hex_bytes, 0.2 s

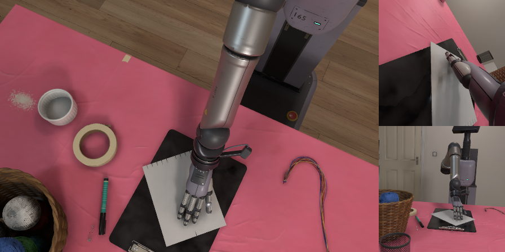R 34 845 108, 0 100 0, -33 0 -94, 25, tips 47 87 63, 22 119 84, 4 130 81, -15 122 82. Camera 838, 1 95 31, 100 -1 0

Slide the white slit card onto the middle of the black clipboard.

8048027E4800800800B308008008007FE80F7FE7F87EC82D800800800
